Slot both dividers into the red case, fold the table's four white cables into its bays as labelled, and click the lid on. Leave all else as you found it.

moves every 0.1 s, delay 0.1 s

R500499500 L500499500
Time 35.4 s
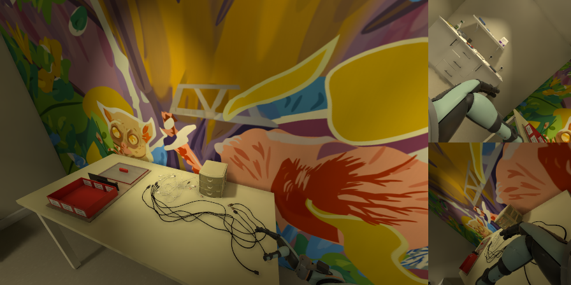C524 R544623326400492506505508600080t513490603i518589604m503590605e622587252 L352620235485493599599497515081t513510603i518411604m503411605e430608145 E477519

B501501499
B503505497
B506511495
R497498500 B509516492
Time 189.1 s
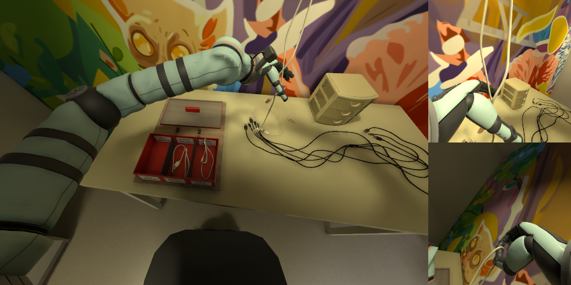C556 R538495343445580524445444562000t512537591i516542592m505538552e609525279 L547557339577557473463505407081t512508604i518413605m504412605e435547305 E502544

L499499498t504476502i501515503m499516500
Lt503469501i502517503m498511502
Lt503474499i501517502m499511501
Lt502477497i500517500m500511501
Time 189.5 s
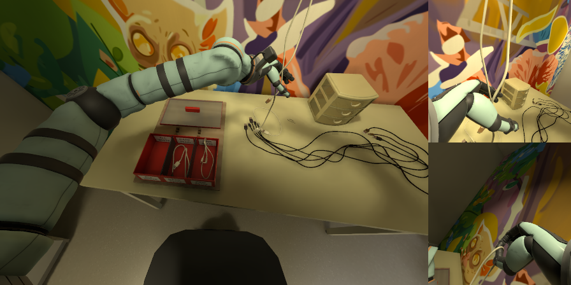C556 R538495343445580524445444562000t512537591i516542592m505538552e609525279 L547557339577557473463505407047t516487606i519428608m503427606e435547305 E502544

Lt502484497i499514499m501512499
Li499510499m501512499
Lm500512498
Li500499500m500512498
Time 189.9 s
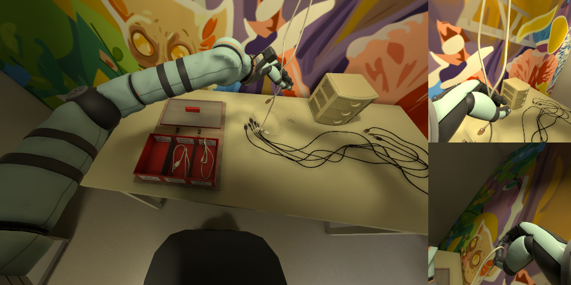C556 R538495343445580524445444562000t512537591i516542592m505538552e609525279 L547558339577557473463505407007t518464604i518448608m503441606e435547305 E502544

Lm500512497
Lm501509497
hold
hold
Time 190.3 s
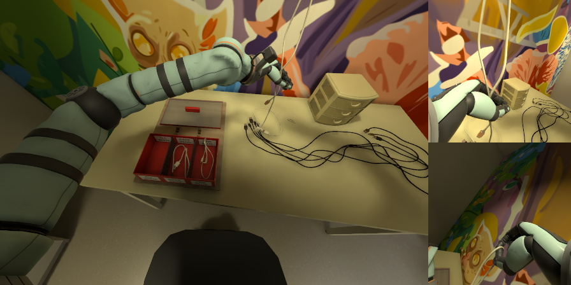C556 R538495343445580524445444562000t512537591i516542592m505538552e609525279 L547557339577557473463505407000t518462603i518450607m503455603e435547305 E502544

hold
hold
hold
hold
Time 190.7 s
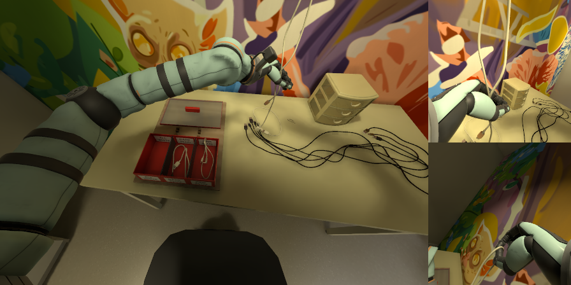C556 R538495343445580524445444562000t512537591i516542592m505538552e609525279 L547557339577557473463505407000t518462603i518450607m504457602e435547305 E502544

R498508498498500501500 L487496501501500501500
R498519498497500502500 L473494502502500503500
R499528499496500503500 L462492503502500504500
R499534499495500504500 L455490505503500506500
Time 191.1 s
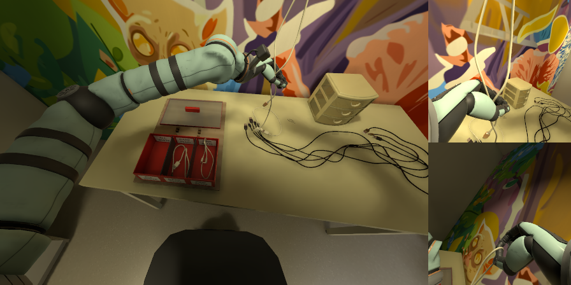C556 R538501343443579522447444564000t512537591i516542592m505538552e611530278 L539556340576560474464506407000t518462603i518450607m504457602e426545305 E502544

R498538498495500505500 L452490506503499506500
R499542498495499504500t504510494i502491493 L452490505503500506500
R499546499t504509495i502491494 L452489505503500507500
R499550499 L452489505503500507500
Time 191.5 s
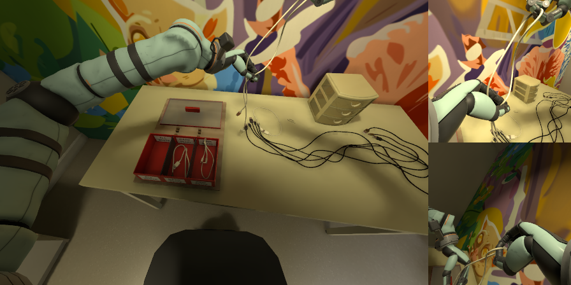C556 R538516342438577517450446567000t512537590i516542592m505538552e615538274 L521553342571566478464507407000t518462603i518450608m504458602e414542302 E502544

R499551499 L457490504504500507500
R499552499 L464490503504500507500
R500553499 L475489502504501508500
R500553499 L484490500505501509500
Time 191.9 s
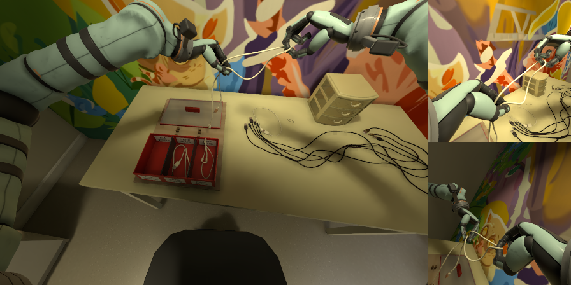C556 R538540342438577516450446568000t512537591i516542592m505538552e618552269 L503550345564575482464509407000t518462603i518449608m504457602e402537296 E502544

R500553499 L489490500506501510500
R500551499 L491490500506501510500
R499543499 L492491499505501508500
R499533498t504510494i502490493 L494493498504500506500
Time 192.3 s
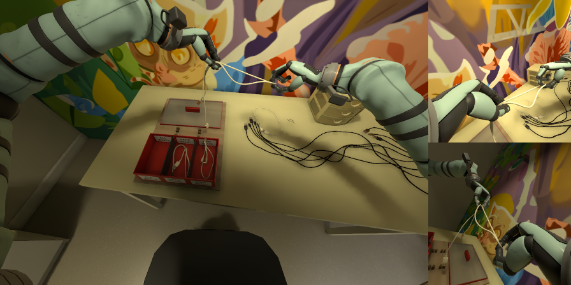C556 R538566343438577516450446568000t512537591i516542592m505538552e617569263 L496546346551585489461511409000t518462603i518448608m504457602e401530295 E502544

R500518498t505512492i503488491 L496495499
R500505499t505514491i503487490 L498497499501500501500
Rt505515489i503485488
Rt506517488i504484487
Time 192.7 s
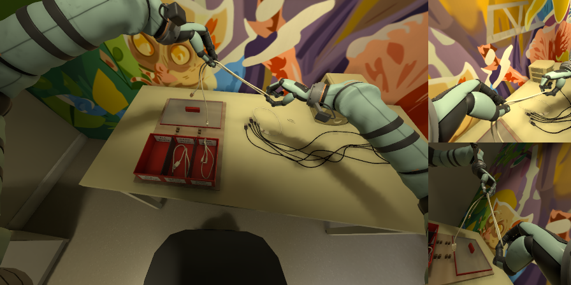C556 R538573342438577516450446567000t512537590i516542592m505538552e616572262 L495545346548588491460512409000t519463603i518448608m504457602e401529295 E502544

Rt506518487i504483486
hold
hold
hold
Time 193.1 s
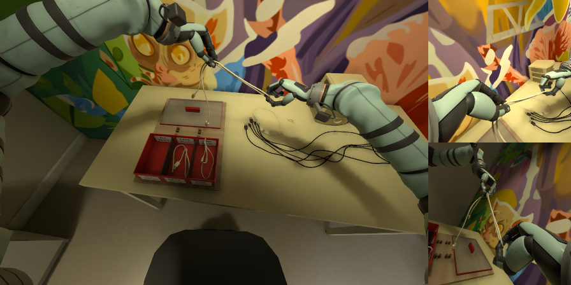C556 R538573342438577516450446568000t512537590i516542592m505538552e616572262 L495545346548588491460512409000t519463603i518448608m504457602e401529295 E502544

hold
hold
hold
hold
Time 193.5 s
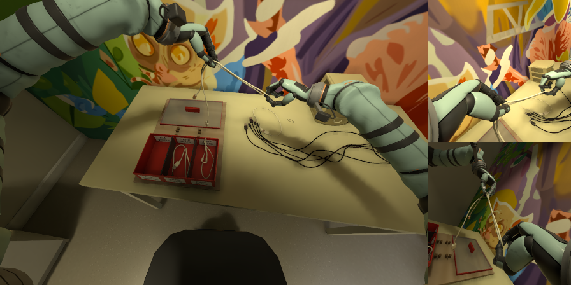C556 R538573342438577516450446568000t512537591i516542592m505538552e616572262 L495545346548588491460512409000t519463603i518448608m504457602e401529295 E502544

hold
hold
hold
hold
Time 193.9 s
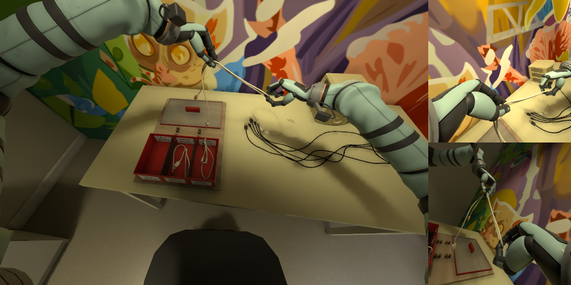C556 R538573342438577516450446568000t512537591i516542592m505538552e616572262 L495545346548588491460512409000t519463603i518448608m504457602e401529295 E502544

hold
hold
hold
hold
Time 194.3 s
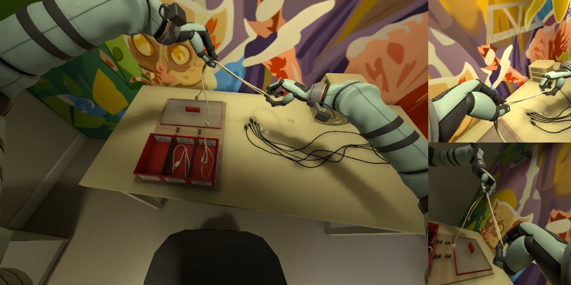C556 R538573342438577516450446568000t512537591i516542592m505538552e616572262 L495545346548588491460512409000t519463603i518448608m504457602e401529295 E502544

hold
hold
hold
hold
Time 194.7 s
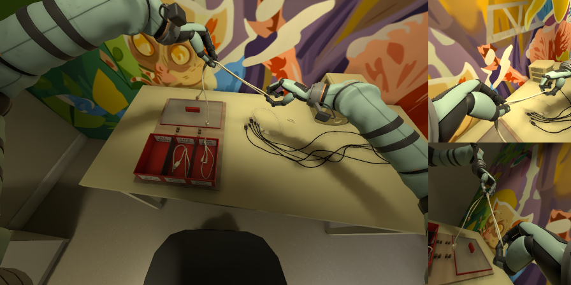C556 R538573342438577516450446568000t512537591i516542592m505538552e616572262 L495545346548588491460512409000t519463603i518448608m504457602e401529295 E502544

hold
hold
hold
hold
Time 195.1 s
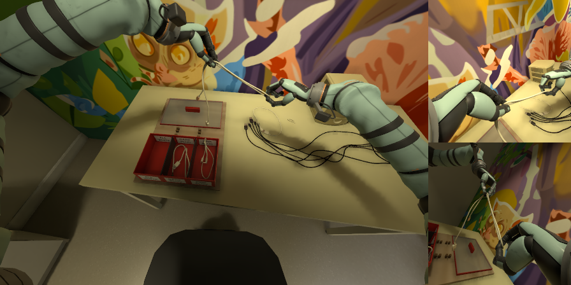C556 R538573342438577516450446568000t512537591i516542592m505538552e616572262 L495545346548588491460512409000t519463603i518448608m504457602e401529295 E502544

hold
hold
hold
hold
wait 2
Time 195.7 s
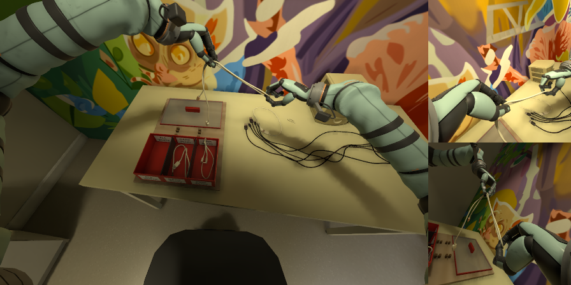C556 R538573342438577516450446568000t512537591i516542592m505538552e616572262 L495545346548588491460512409000t519463603i518448608m504457602e401529295 E502544

hold
hold
hold
hold
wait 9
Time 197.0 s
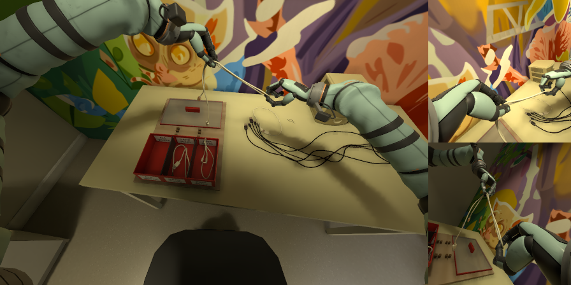C556 R538573342438577516450446568000t512537591i516542592m505538552e616572262 L495545346548588491460512409000t519463603i518448608m504457602e401529295 E502544

hold
Li500492501
Li501500500
Li500501500
Li500505499
hold
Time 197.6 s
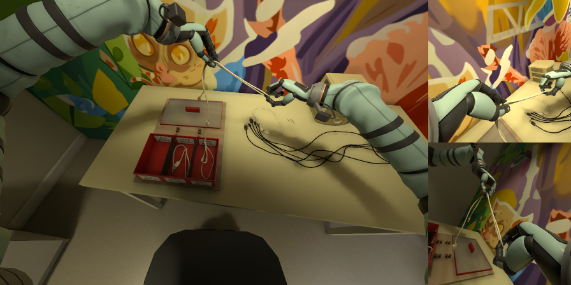C556 R538573342438577516450446568000t512537591i516542592m505538552e616572262 L495545346548588491460512409000t519463603i519446608m504457602e401529295 E502544

Li500503499
Li500504499
Li499505498
Li499506498
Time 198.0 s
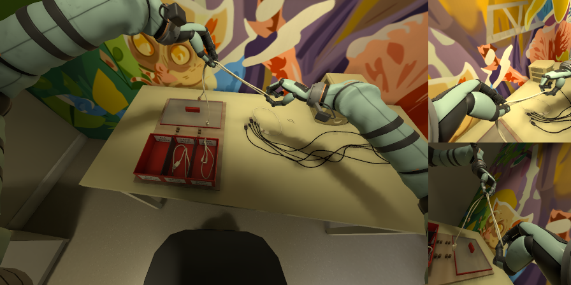C556 R538573342438577516450446568000t512537591i516542592m505538552e616572262 L495545346548588491460512409000t519463603i519449607m504457602e401529295 E502544

hold
Li500507497
hold
hold
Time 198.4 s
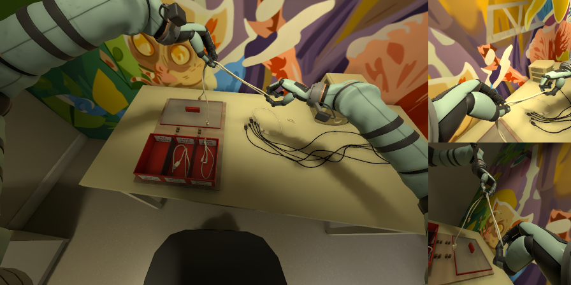C556 R538573342438577516450446568000t512537591i516542592m505538552e616572262 L495545346548587491460512409000t519463603i518451606m504457602e401529295 E502544

Li499507497
hold
Rt492485508i501497502
Rt491482509i501511506
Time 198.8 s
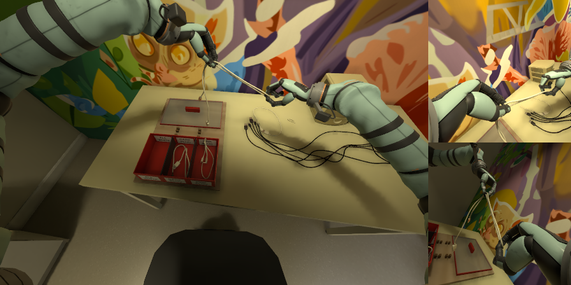C556 R538573342438577516450446568000t512537591i516542592m505538552e616572262 L495545346548588491460512409000t519464604i518452606m504457602e401529295 E502544

Rt491481508i501513506
Rt495487505i501514506
Rt497492503i500511504
Ri500508503
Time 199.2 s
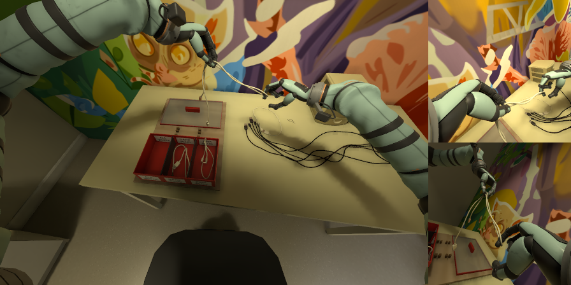C556 R538573342438577516450446568016t503517600i518555599m505538552e616572262 L495545346548588491460512409000t519464604i518452605m504457602e401529295 E502544

Rt499496502i500507503
Rt499496501i500505502
Rt499497501i500504502
Ri500505502
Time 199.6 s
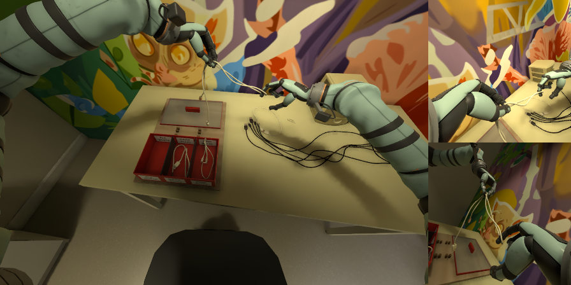C556 R538573342438577516450446568025t501513603i517563603m505538552e616572262 L495545346548587491460512409000t519464604i518452605m504457602e401529295 E502544

hold
Ri500504501
hold
R503498499t510492499i495506492m500499510 L498498495501503500500
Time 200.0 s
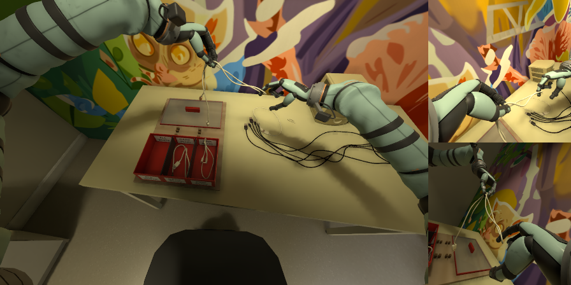C556 R538573342438577516450446568029t501511603i517568605m505538552e616572262 L495545346548587491460512409000t519464604i518452605m504457602e401529295 E502544

R511499499t512495493i496500486 L497497487502508501500
R517502501502499497500t510500488i496497488 L496496480503513502500
R519505504503497494500t505504489i500493494 L495496475503516503500
R521509509505496491500t502508493i501491499 L494497471504520503500
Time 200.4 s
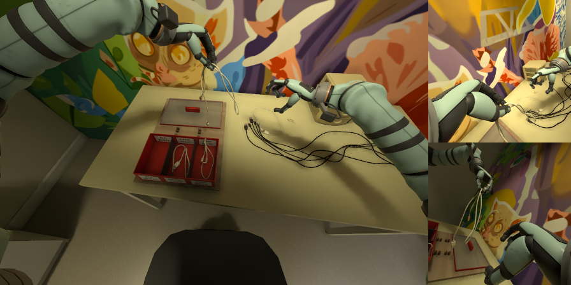C556 R543574343440578516448446567032t512508597i513568593m505537561e617572260 L494544341545589489450514414000t519464604i518453605m504457602e398529294 E502544

R523514514507495488500t501509497i501488500 L493496466505524503500
R522519519509493485500t501511499i500492500 L493496463505525504500
R520522523511491481500t501510500i500495500 L492495462505526505500
R519525525512491479500t501507500i501497500 L493495464504525504500
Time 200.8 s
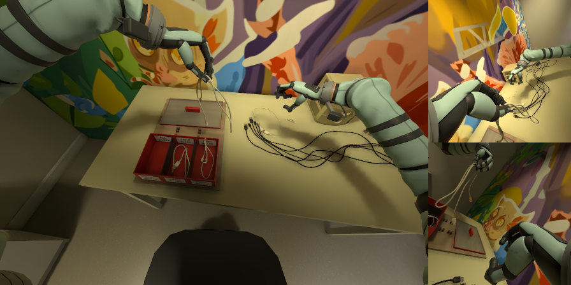C556 R553581350452585520434450556016t514517591i514557592m505537562e615573263 L491544327535592482424516437000t519464604i518453605m504457602e394531291 E502544

R518526526512491478500t501505500 L494496468503522504500
R518526526512491478500t500498499i501494498 L495497473503518503500
R518526526513490478500t500497500i500499500 L496497477503515502500
R517526526513491478500t500501500 L497497484501511502500
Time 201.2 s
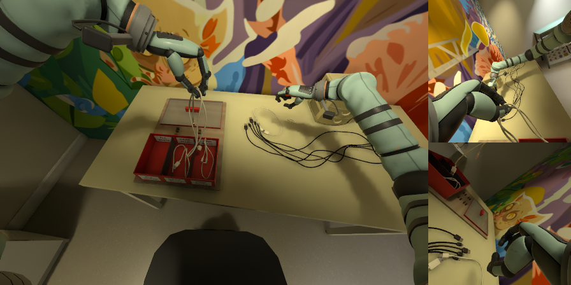C556 R563595363479592533412468534008t514524590i515552591m505537562e606573274 L488542312522595479406515468000t519464604i518453605m504457602e393532290 E502544

R517527524512492479500t501506498i501495498m500500499 L498497492500505501500
R515528521511492482500t500501500i500501500m500500501
R512527518509494485500t500501500
R509525513507496488500m500500501
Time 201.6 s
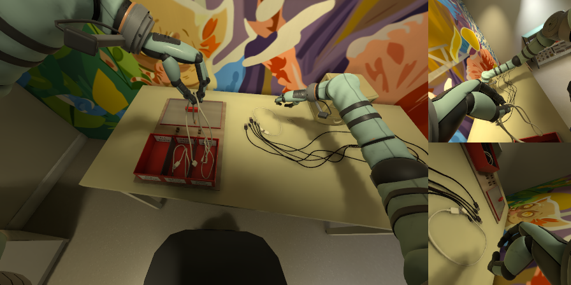C556 R570606373497589545403487519004t515526590i516550590m505537562e600574279 L487542309520596478404514474000t519464604i518453605m504457602e393532290 E502544

R506522508505497491500
R504518504503499494500
R501514501502500497500 L500499499
R500509500
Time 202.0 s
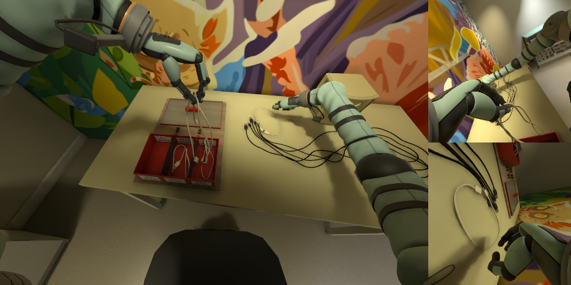C556 R574618378507585552401500513006t515526590i515553592m505537563e594576282 L487542309519596478404514474000t519464604i518453605m504457602e393532290 E502544

R500503499
hold
hold
hold
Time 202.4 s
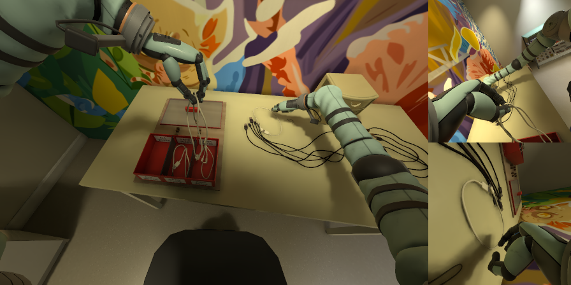C556 R574620378507585553401500513006t515526590i515553592m505537563e594577282 L487542309520596478404514474000t519464604i518453605m504457602e393532290 E502544

hold
hold
hold
hold
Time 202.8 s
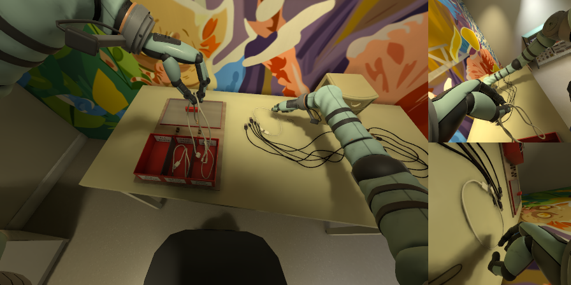C556 R574620378507585553401500513006t515526590i515553592m505537563e594577282 L487542309520596478404514474000t519464604i518453605m504457602e393532290 E502544

hold
hold
hold
hold
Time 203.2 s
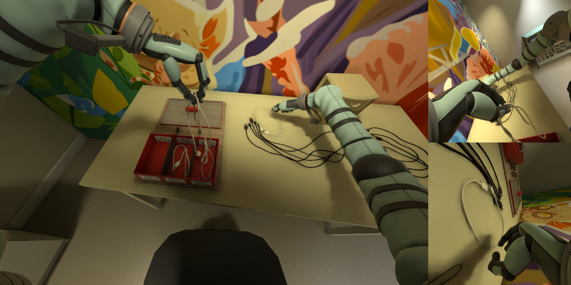C556 R574620378507585553401500513006t515526590i515553592m505537563e594577282 L487542309520596478404514474000t519464604i518453605m504457602e393532290 E502544

hold
hold
hold
hold
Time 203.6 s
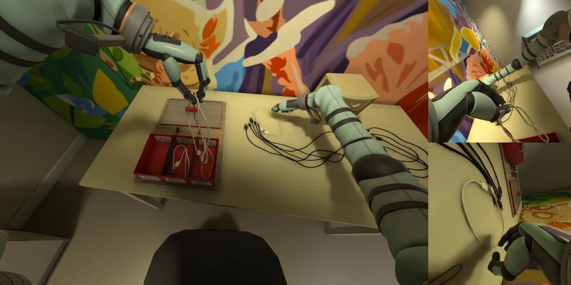C556 R574620378507585553401500513006t515526590i515553592m505537563e594577282 L487542309520596478404514474000t519464604i518453605m504457602e393532290 E502544

hold
hold
hold
hold
